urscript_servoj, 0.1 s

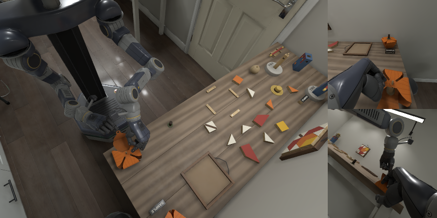R joints 52 -13 -57 115 46 -30 -53, 503 -41 12, 72 36 -60, 54 27 80, 21, tips 15 22 124, 15 73 126, 6 43 74, -10 40 66, -21 39 59. L joints 12 70 -58 78 32 -74 84, 648 -29 81, 20 -54 -82, -94 -35 0, 0, tips 21 -44 80, 18 -47 124, 6 -43 75, -10 -40 66, -22 -38 60. Torso joints 404. Base. Camera 839 -81 802, -33 34 -88, 59 80 8
servoj([0.9046, -0.2224, -0.9975, 2.0153, 0.7985, -0.5323, -0.9227]) # right
rq_move(198) # right
set_thumb([0.015, 0.022, 0.124]) # right
set_index([0.015, 0.073, 0.126]) # right
set_middle([0.006, 0.043, 0.074]) # right
set_ring([-0.010, 0.040, 0.066]) # right
set_little([-0.021, 0.039, 0.059]) # right
servoj([0.2008, 1.2163, -1.0112, 1.3548, 0.5648, -1.2834, 1.4694]) # left
rq_move(255) # left
set_thumb([0.021, -0.044, 0.080]) # left
set_index([0.018, -0.047, 0.124]) # left
set_middle([0.006, -0.043, 0.075]) # left
set_ring([-0.010, -0.040, 0.066]) # left
set_little([-0.022, -0.038, 0.060]) # left
set_torso([0.404])
set_base([0.000, 0.000, 0.0000])

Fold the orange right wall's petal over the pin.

servoj([0.9886, -0.1065, -1.1312, 1.9538, 0.7181, -0.4666, -0.7619]) # right
rq_move(200) # right
set_thumb([0.014, 0.022, 0.125]) # right
set_index([0.015, 0.071, 0.125]) # right
set_middle([0.006, 0.044, 0.074]) # right
servoj([0.2023, 1.1986, -1.0212, 1.3547, 0.5482, -1.2657, 1.4768]) # left
set_thumb([0.022, -0.044, 0.080]) # left
set_index([0.018, -0.048, 0.125]) # left
set_little([-0.022, -0.038, 0.059]) # left
set_base([0.000, 0.000, 0.0003])
